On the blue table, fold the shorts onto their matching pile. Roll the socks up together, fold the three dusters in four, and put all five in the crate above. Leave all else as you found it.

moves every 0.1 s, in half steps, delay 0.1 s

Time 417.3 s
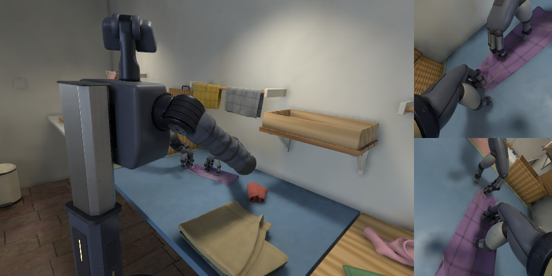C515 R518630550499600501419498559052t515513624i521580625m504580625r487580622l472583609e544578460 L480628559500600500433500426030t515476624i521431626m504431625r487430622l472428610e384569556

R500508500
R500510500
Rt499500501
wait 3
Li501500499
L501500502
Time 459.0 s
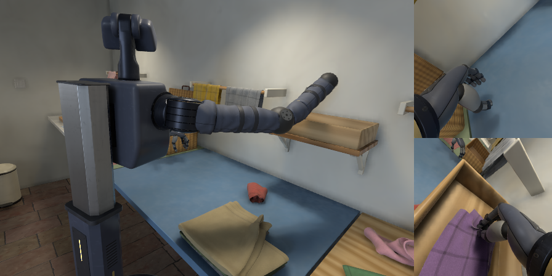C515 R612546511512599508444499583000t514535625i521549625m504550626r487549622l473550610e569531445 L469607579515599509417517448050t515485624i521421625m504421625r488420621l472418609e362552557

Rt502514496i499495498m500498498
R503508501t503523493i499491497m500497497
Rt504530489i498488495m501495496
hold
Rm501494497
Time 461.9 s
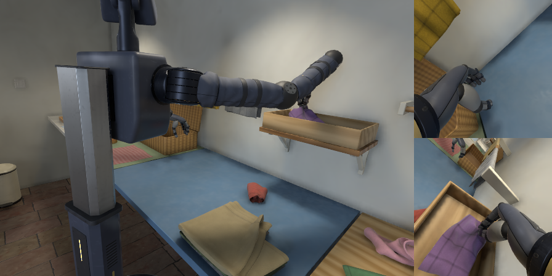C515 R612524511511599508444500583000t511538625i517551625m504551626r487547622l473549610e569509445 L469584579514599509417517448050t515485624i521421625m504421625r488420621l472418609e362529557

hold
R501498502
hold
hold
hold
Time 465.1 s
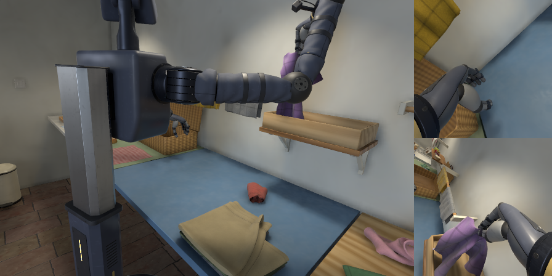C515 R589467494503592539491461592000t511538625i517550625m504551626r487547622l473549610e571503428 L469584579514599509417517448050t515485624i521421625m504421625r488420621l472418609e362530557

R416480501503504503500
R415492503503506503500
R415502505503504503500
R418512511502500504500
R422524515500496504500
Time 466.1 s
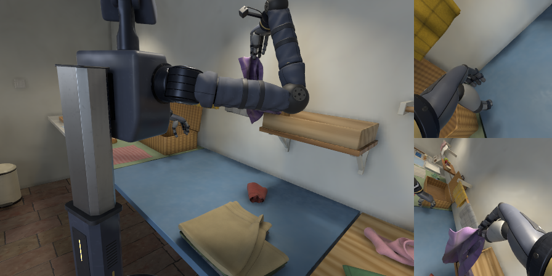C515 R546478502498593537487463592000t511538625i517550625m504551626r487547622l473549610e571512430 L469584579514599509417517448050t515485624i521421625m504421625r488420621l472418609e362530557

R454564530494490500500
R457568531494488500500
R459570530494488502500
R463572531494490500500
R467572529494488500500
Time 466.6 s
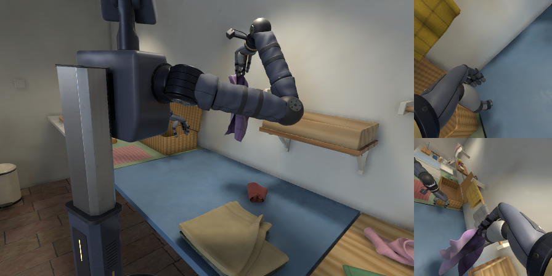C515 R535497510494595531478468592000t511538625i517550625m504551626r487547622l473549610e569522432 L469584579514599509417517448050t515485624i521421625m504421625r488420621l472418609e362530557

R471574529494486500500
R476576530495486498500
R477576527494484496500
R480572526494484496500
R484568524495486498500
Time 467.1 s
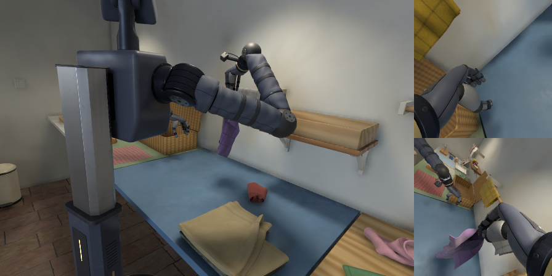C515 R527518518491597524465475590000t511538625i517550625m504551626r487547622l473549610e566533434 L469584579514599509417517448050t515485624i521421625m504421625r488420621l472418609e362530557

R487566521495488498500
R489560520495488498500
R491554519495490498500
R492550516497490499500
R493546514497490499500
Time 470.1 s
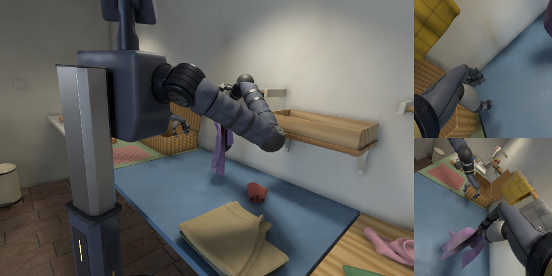C515 R523546526491598515448482583000t511538625i517550625m504551626r487547622l473549610e560545436 L469584579514599509417517448050t515485624i521421625m504421625r488420621l472418609e362530557

hold
hold
hold
hold
hold
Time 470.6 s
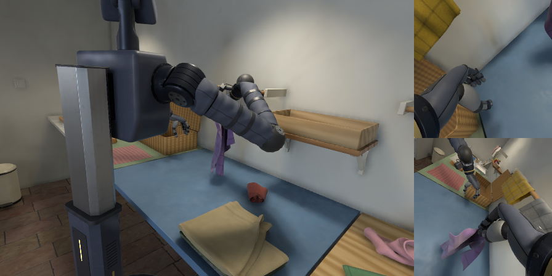C515 R523546526491598515448482583000t511538625i517550625m504551626r487547622l473549610e560545436 L469584579514599509417517448050t515485624i521421625m504421625r488420621l472418609e362530557

hold
hold
hold
hold
hold
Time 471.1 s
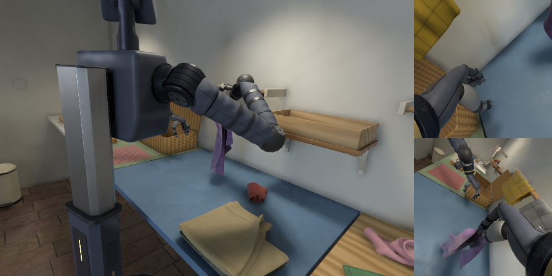C515 R523546526491598515448482583000t511538625i517550625m504551626r487547622l473549610e560545436 L469584579514599509417517448050t515485624i521421625m504421625r488420621l472418609e362530557

hold
hold
hold
hold
hold
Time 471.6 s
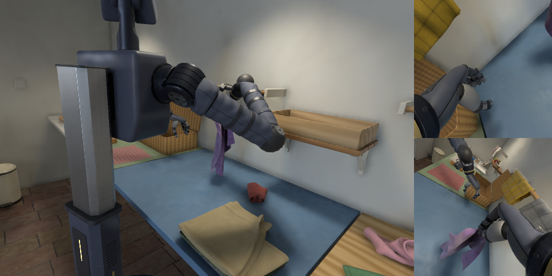C515 R523546526491598515448482583000t511538625i517550625m504551626r487547622l473549610e560545436 L469584579514599509417517448050t515485624i521421625m504421625r488420621l472418609e362530557

hold
hold
hold
hold
hold
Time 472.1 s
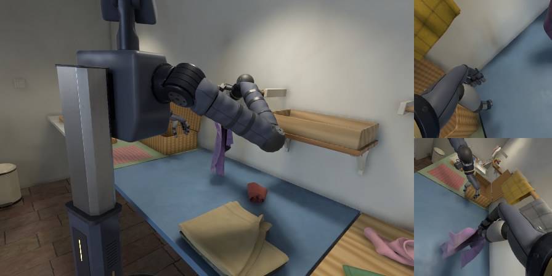C515 R523546526491598515448482583000t511538625i517550625m504551626r487547622l473549610e560545436 L469584579514599509417517448050t515485624i521421625m504421625r488420621l472418609e362530557

hold
hold
hold
hold
hold
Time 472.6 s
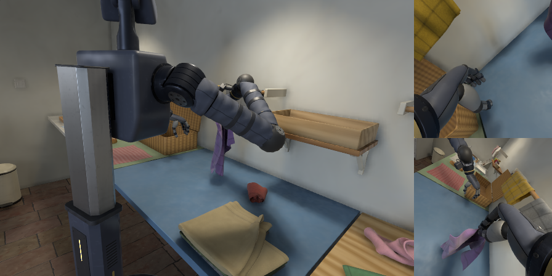C515 R523546526491598515448482583000t511538625i517550625m504551626r487547622l473549610e560545436 L469584579514599509417517448050t515485624i521421625m504421625r488420621l472418609e362530557

hold
hold
hold
hold
hold
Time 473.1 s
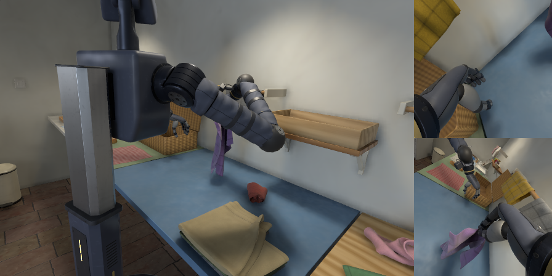C515 R523546526491598515448482583000t511538625i517550625m504551626r487547622l473549610e560545436 L469584579514599509417517448050t515485624i521421625m504421625r488420621l472418609e362530557

hold
hold
hold
hold
hold
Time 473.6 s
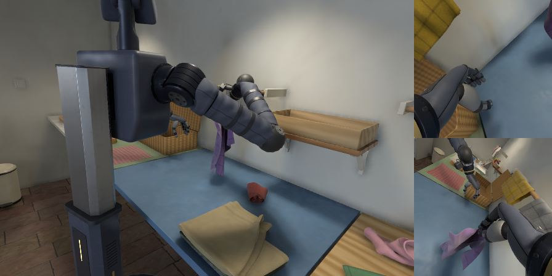C515 R523546526491598515448482583000t511538625i517550625m504551626r487547622l473549610e560545436 L469584579514599509417517448050t515485624i521421625m504421625r488420621l472418609e362530557

hold
hold
hold
hold
hold
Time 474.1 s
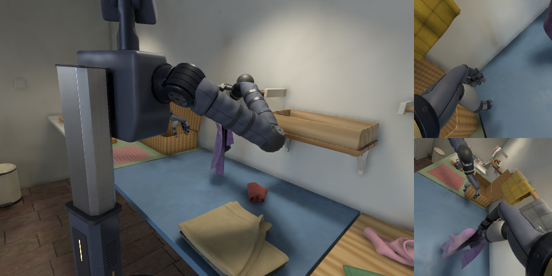C515 R523546526491598515448482583000t511538625i517550625m504551626r487547622l473549610e560545436 L469584579514599509417517448050t515485624i521421625m504421625r488420621l472418609e362530557

hold
hold
hold
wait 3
R505502496498498501500 L497500499
R511506491 L496502500
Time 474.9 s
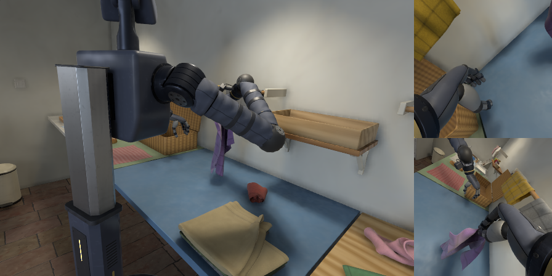C515 R523546526491598515448482583000t511538625i517550625m504551626r487547622l473549610e560545436 L469584579514599509417517448050t515485624i521421625m504421625r488420621l472418609e362529557

R518510486497496499500 L494504500
R521512483497496497500 L492506501
R527516478497494497500 L491508499
R530522474497492497500 L487508501
R535532475495492498500 L485510500499500503500
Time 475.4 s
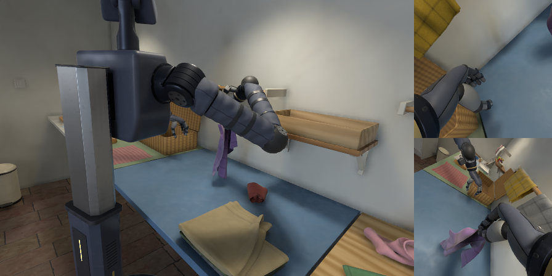C515 R529549521492599512444486581000t511538625i517550625m504551626r487547622l473549610e561544429 L467586579514599509417517448050t515485624i521421625m504421625r488420621l472418609e360530556

R534542477492490497500 L480514500
R521556487494490496500 L478516500
R505566502496492495500 L477518503
R489568515497494497500 L477518503498498501500
R479564526497496499500 L477516503
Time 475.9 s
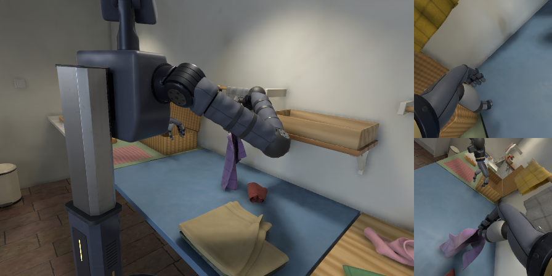C515 R535564518494600506437491577000t511538625i517551625m504551626r487547622l473549610e559548426 L462590580513599509416516447050t515485624i521421625m504421625r488420621l472418609e356530554

R469558535499496498500 L479514502
R466554538498496496500 L481514501
R463552541 L481514501499500503500
R461548542499498498500 L481514501
R461548542499498498500 L483514501
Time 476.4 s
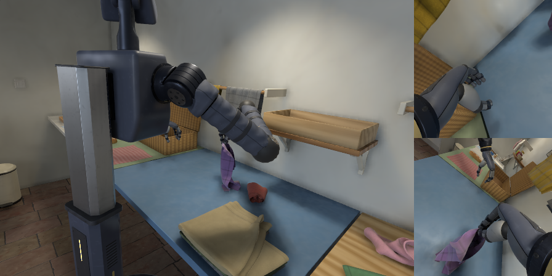C515 R526580528495600504434494575000t511538625i517551625m504551626r487547622l473549610e553555436 L456594580512599508417514447050t515485624i521421625m504421625r488420621l472418609e352529553

R461546542499498498500 L483514501
R461548540 L481512501
R461550540499500498500 L481512501
R462552540497500497500 L483512501498498501500
R464552539 L483514501
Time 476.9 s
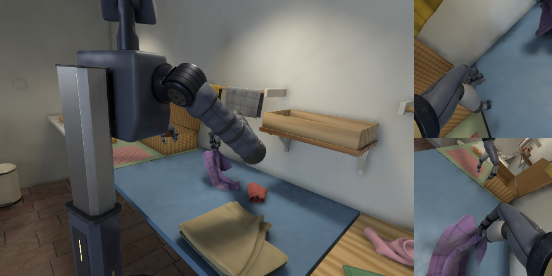C515 R515594540497600502433496574000t511538625i517551625m504551626r487547622l473549610e545561447 L451597580512599507417514446050t515485624i521421625m504421625r488420621l472418609e349529551

R464552539499500498500 L481514501
R463554537498500496500 L481512501501500502500
R463552537498500496500 L483512501
R463552537 L483514501
R464552539498500496500 L481514501498500501500
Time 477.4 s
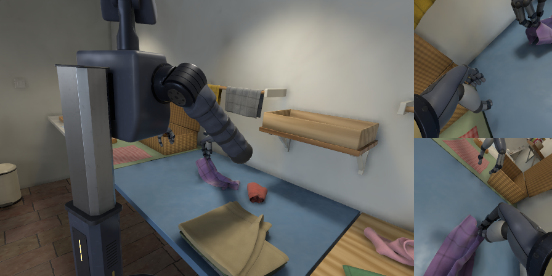C515 R506607549499600500433499574000t511538625i517551625m504551626r487547622l473549610e537564456 L447601581511599507417513446050t515485624i521421625m504421625r488420621l472418609e347529549

R462550540496500495500 L481512501
R462544540 L481512501499498503500
R462540538497500497500 L483514501
R465536534496500495500 L486512502
R468530533498500494500 L486510502
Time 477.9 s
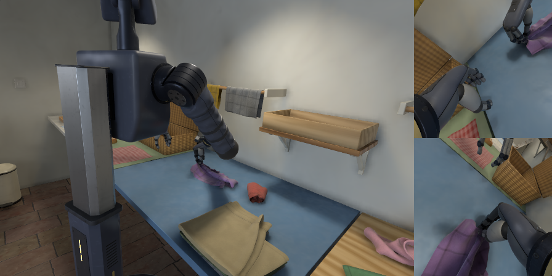C515 R495622561502600496433505574000t511538625i517551625m504551626r487547622l473549610e523565471 L441605581509599506417511445050t515485624i521421625m504421625r488420621l472418609e344528548

R471524529498502494500 L486510502
R474518526497500497500 L485510500
R477512523497500497500 L487508501
R480510519e481484527 L489508500
R485508515499500498500e490484522 L493506499498500501500
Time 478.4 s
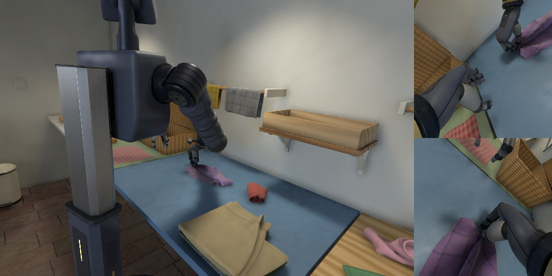C515 R487627568506600492433510574000t511538625i517551625m504551626r487547622l473549610e515561480 L437608582509599506417511445050t515485624i521421625m504421625r488420621l472418609e343528546

R491504510499500498500e494488516 L496504500
R495502504
hold
hold
hold
hold
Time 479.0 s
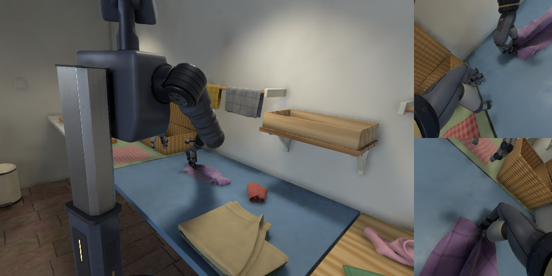C515 R486628570507599492433511574000t511538625i517551625m504551626r487547622l473549610e514560482 L436608582509599506417510445050t515485624i521421625m504421625r488420621l472418609e342528546

hold
L499498498
hold
hold
L500500500
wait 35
R499498503
R497498503t505521492i503489496m500497498r500504500l499503500e503492507
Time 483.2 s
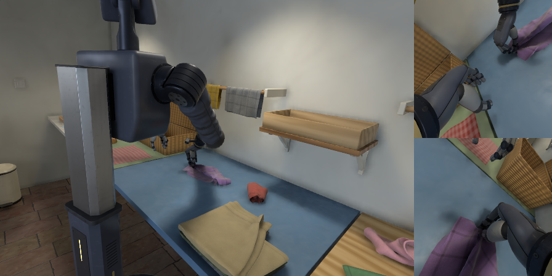C515 R486628570507599492433511574000t511538625i517551625m504551626r487547622l473549610e514560482 L436608581509599506417510445050t515485624i521421625m504421625r488420621l472418609e342527546

R495498504t504504497i503503499m499508499r499513501l498510501e504488509
R498500505t503488499i503516501m500517500r498524502l499521500e501490508
R496498506t502483500i501517500m500514500r500517500e501492508
R495498504t501482501i501519500m500514501r502509499l501511499e501492508
R495498504t500491500i500510499m500507500r502505498l501507499e500490506
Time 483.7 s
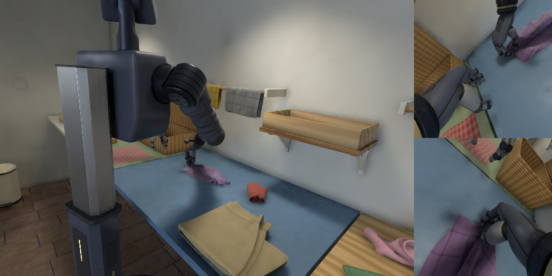C515 R485628571507599492433511574023t515527624i521565626m504566625r486567623l471568610e514557485 L436608581509599506417510445050t515485624i521421625m504421625r488420621l472418609e342528546

Rt500498500i500504500e500492506
hold
R500500500
hold
hold
R498490501
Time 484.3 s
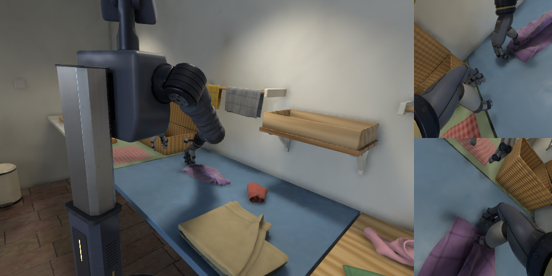C515 R484628572507599492433511574034t515522624i521571626m504571625r488571621l472573609e514556485 L436608581509599506417510445050t515485624i521421625m504421625r488420621l472418609e342527546

R496480502e514490503
R497474503e520482507
R497472503e518484506
R497474503
R499478503
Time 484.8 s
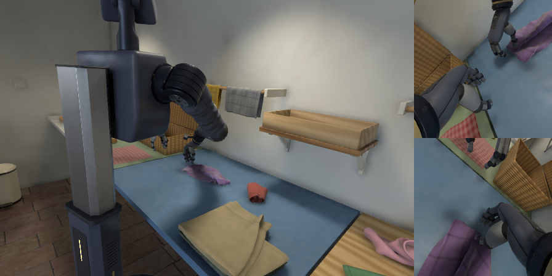C515 R483622573507599492433511574034t515522624i521571626m504571625r488571621l472573609e518553487 L436608581509599506417510445050t515485624i521421625m504421625r488420621l472418609e342528546

R498486501
R500496500
hold
hold
R504496494502504499500t500498500i500501500m500502500r500502500l500502500 L504500498t500496500i500504500m500504500r500504500l500504500
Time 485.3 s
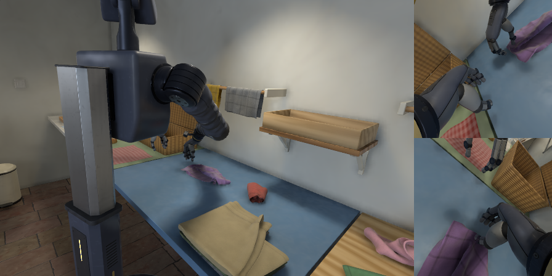C515 R483620573507599492433511574034t515522624i521571626m504571625r488571621l472573609e519552487 L436608581509599506417510445050t515485624i521421625m504421625r488420621l472418609e342528546

R508494488503506501500 L509502496501498502500t500495500i500505500m500505500r500505500l500505500
R513490479503510503500m500501500 L518502492i500505500m500505500r500505500
R517486473505514502500 L524502490t500499500i500501500m500501500r500504500l500503500
R521482467506518504500 L528504488498498501500t500493499i500504499m500502499
R525480461507522506500 L531506487t500498500i500501500m500501500e524514511
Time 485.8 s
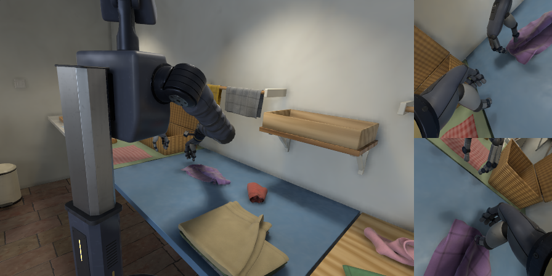C515 R486617568505600495441507580037t515521624i521572626m504573625r488573621l472575609e528555478 L440609580508600506418510444040t515481624i521426626m504426625r488426621l472424609e345531547

R528478453509524505500 L536506487499498503500t500496500i500503500m500502500
R530480448509526505500 L540506486t500502500i500499500m500499500
R531482446509528505500 L539506484499496503500m500501500
R531484446506528504500 L537506485t500502500i500499500
R531486446503528503500 L535506485m500501500
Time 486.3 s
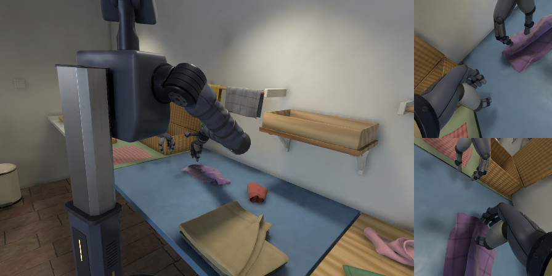C515 R494611555499600503462497592037t515521624i521572626m504573625r488573621l472575609e541560459 L450611576506600504419507442037t515479624i521427625m504427625r488427621l472424609e354536550

R530490448500530500500 L533508486499498503500
R530492448498530501500 L531510487499496503500
R531494446498528501500 L531510487
R531498444500528500500 L531510485500498500500
R529500445499530498500 L530508483501498502500
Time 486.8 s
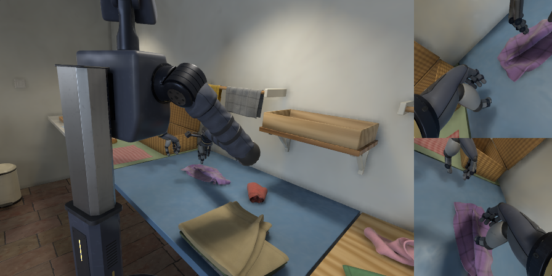C515 R503609540499600504489496599037t515521624i521572626m504573625r488573621l472575609e545564442 L459613572504600504420506440037t515479624i521427625m504428625r488427621l472424609e361542551

R530502446499530498500 L528508484499496503500
R528502449500530500500 L529510486498494501500e529516503
R529504451500530500500 L528512484e529516503
R527508452498528501500e503500455 L527512482500496500500
R527510452498528501500e502498458 L527514482498496501500
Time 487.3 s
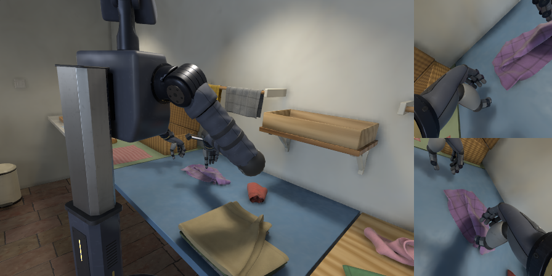C515 R511609526501600504518496598037t515521624i521572626m504573625r488573621l472575609e545565427 L467616568503600503423504437037t515479624i521427625m504428625r488427621l472424609e369547552

R526512454499526498500 L527516482499496503500
R524512459499524498500 L525514483501496502500
R521510467500522500500 L522510484500496500500
R515510474500518500500 L517510489498496501500
R513508479500514500500 L514508492
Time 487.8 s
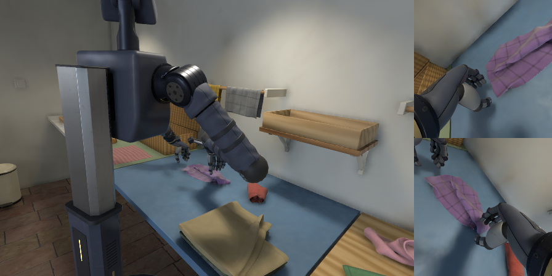C515 R518612515501600504540496591037t515521624i521572626m504573625r488573621l472575609e544566417 L474620563502600502425503434037t515479624i521427625m504428625r488427621l472424609e376552551

R509506485500510500500 L512506493500498500500
R506504489499506498500 L507504495
R501502493497504499500 L503502497
hold
hold
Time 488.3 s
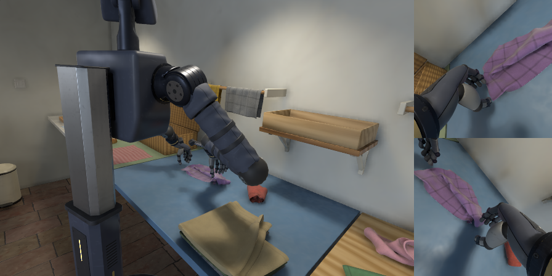C515 R520613512502600503547497588037t515521624i521572626m504573625r488573621l472575609e543566415 L476621562502600502426502433037t515479624i521427625m504428625r488427621l472424609e378554550

hold
L506504500
R500500500 L510510498
L512516497500498500500
L514518498
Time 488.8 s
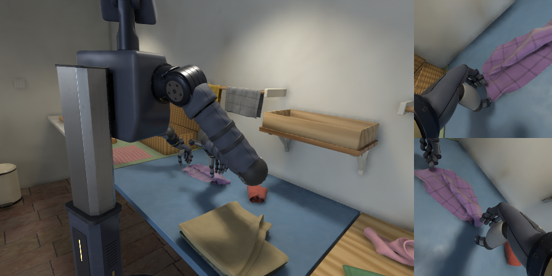C515 R520613512502600503547497588037t515521624i521572626m504573625r488573621l472575609e543566416 L478623562502600502426502433037t515479624i521427625m504428625r488427621l472424609e380555550

R500500500 L514520498
L510520498
L506518498
L504514498
hold
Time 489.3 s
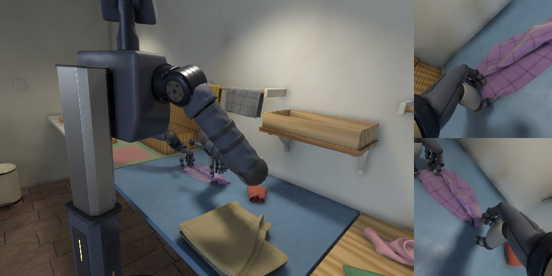C515 R520613512502600503547497588037t515521624i521572626m504573625r488573621l472575609e543566416 L481628561502600502427502432037t515479624i521427625m504428625r488427621l472424609e384558548

hold
hold
L500502500500498500500
L500504500
L500504500
L500504500
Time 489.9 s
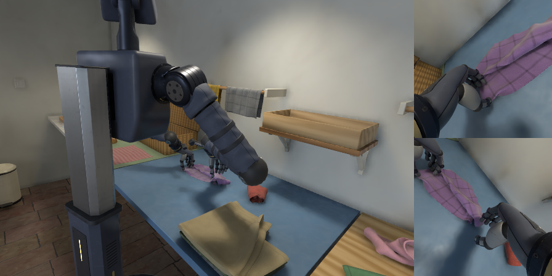C515 R520613512502600503547497588037t515521624i521572626m504573625r488573621l472575609e543566416 L481629561502600502427502431037t515479624i521427625m504428625r488427621l472424609e384559547

L500504500
L500504500
L500506500
L500506500
L500506500
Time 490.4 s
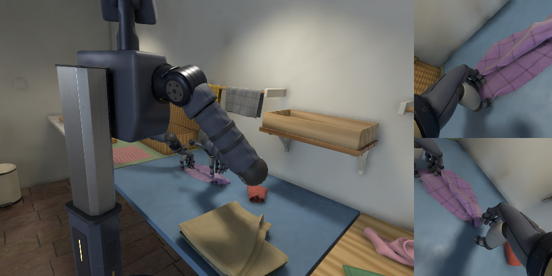C515 R520613512502600503547497588037t515521624i521572626m504573625r488573621l472575609e543566416 L481630561502600502427503431037t515479624i521427625m504428625r488427621l472424609e384559547

hold
hold
Lm500499501
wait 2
Lt501499501
L498508501t500496500i500505500m500505500r500505500l500505500
hold
L498508501t500495500i500505500m500505500r500505500l500505500
Li500505500m500505500r500505500l501505500
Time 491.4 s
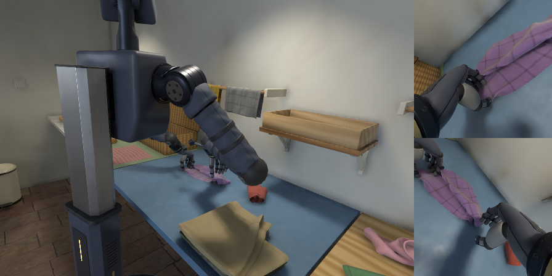C515 R520613511502600503547497588037t515521624i521572626m504573625r488573621l472575609e543566416 L481630561502600502427502431032t514478624i521431625m504432625r488431621l472429609e384559547

Lt501495500i500505500m500505500r500505500l501505500
Lt501495500i500505500m500505500r500505500l500505500
Lt501494500i500505500m500505500r500505500l500505500
Lt501494500i500505500m500505500r500505500l500505500
Lt501494500i500505500m500505500r500505500l500505500
